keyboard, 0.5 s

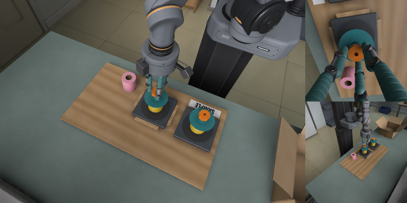R 31 551 384, 0 100 0, 15 1 -99, 35. Camera 687, 3 85 52, 100 -3 0

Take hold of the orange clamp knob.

> k1 e59 x35
